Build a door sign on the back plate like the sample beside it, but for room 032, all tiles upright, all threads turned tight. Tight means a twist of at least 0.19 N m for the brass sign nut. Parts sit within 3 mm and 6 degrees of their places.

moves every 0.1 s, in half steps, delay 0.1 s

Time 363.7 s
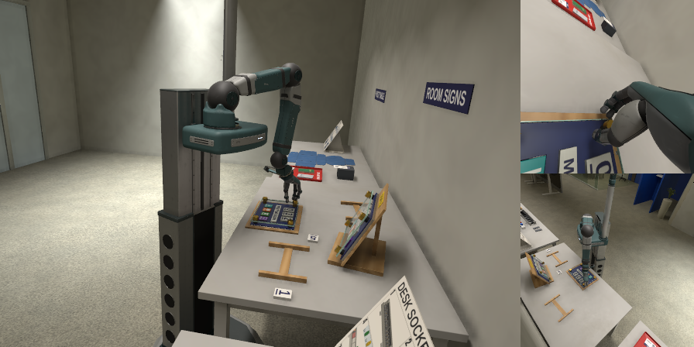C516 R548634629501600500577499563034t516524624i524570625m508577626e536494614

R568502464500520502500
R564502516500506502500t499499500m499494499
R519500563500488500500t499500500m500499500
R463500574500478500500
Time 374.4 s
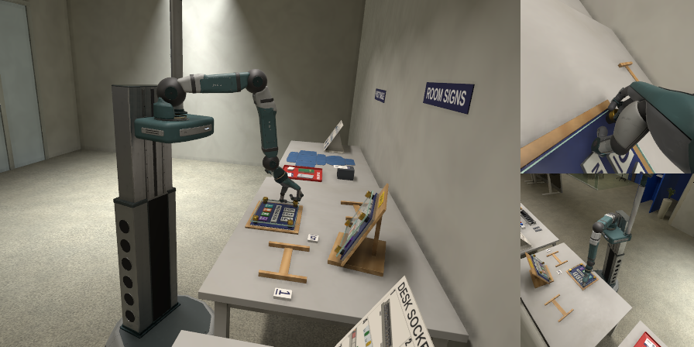C516 R547639631500600500598500522021t517522607i519572607m506543575e499501616

R504500478
R504500480502504500500
R504500478i496501501
R504500478502506500500i496502501
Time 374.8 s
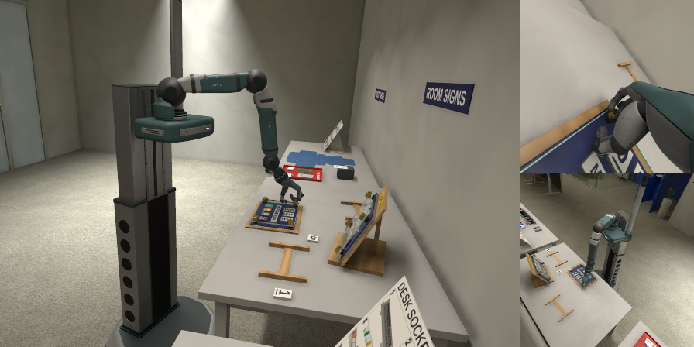C516 R548639631500600499598500522021t517522607i519571607m506543575e499501616

R507500473502508500500i495502502
R512500470
R515500466504510501500i494503502
R515500464
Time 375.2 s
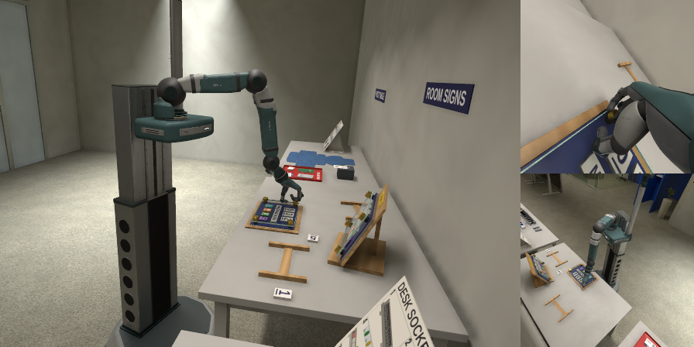C516 R549639631501600499598499522021t517522607i519572608m506543575e499501615

Ri493503501
hold
Ri493501501
Ri493500501
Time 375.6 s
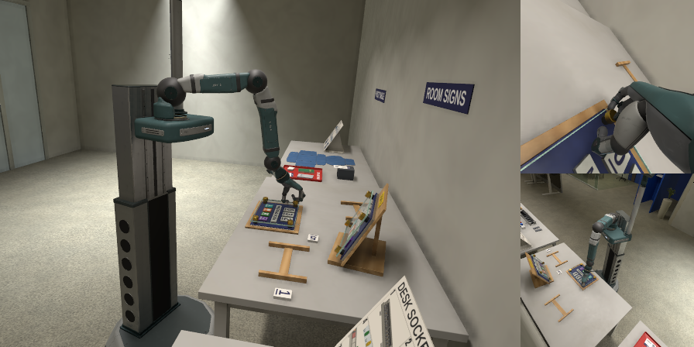C516 R550639628501600499598499520023t517522607i516576609m506543575e500501614

R503502486i495498500
R504502511502500500500
R509502528500496500500i496498499
R504504531500494502500
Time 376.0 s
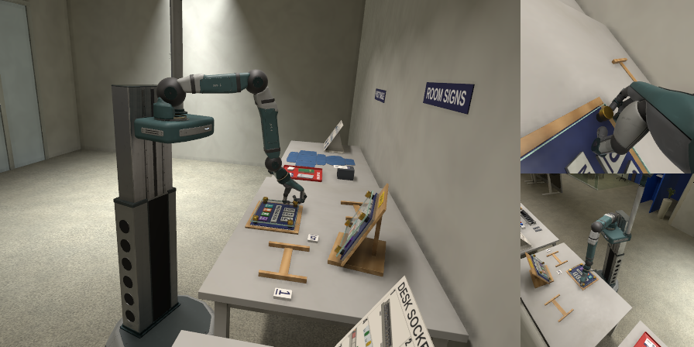C516 R551639629501600500598499519022t517521607i516574609m506543575e500502614

R495502527500494502500
R478502518500496500500i496499499
R470500507
R479500492i499499499
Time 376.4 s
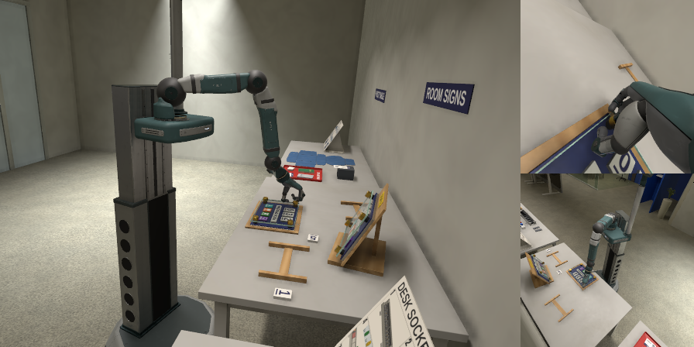C516 R548639633500600500597500523021t516522607i516573608m506543575e499502617

R495500483500504500500t500499500i500499500
R507500475500506500500
R510500471500506500500
R509500473500506500500i499501500
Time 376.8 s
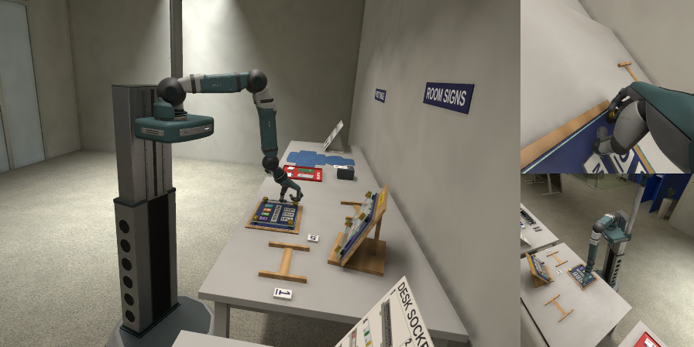C516 R547639631501600500598499521021t516521607i519571608m506543575e499501616

R507500473
R505500474i496502500
R505500474502506500500i495503500
hold
